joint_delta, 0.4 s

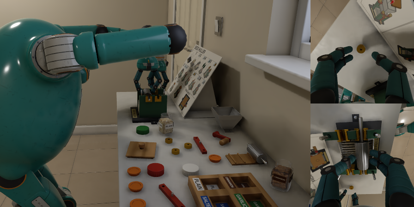R joints 111 40 -77 99 -84 87 103, 445 0 936, 0 0 -100, -94 34 0, 33, tips 0 -25 145, 12 25 147, -12 25 147. L joints 99 51 -79 64 -86 83 -32, 622 231 871, 0 0 -100, 41 -91 0, 45, tips 0 32 145, 12 -31 147, -12 -30 147. Torso joints 435. Base. Camera -103 -1102 1284, 45 84 -32, 89 -46 2

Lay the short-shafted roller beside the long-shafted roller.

R527554527519536541478513t500492500i500506500m500506500 L501499500500500501501500t500500500i500500500m500500500
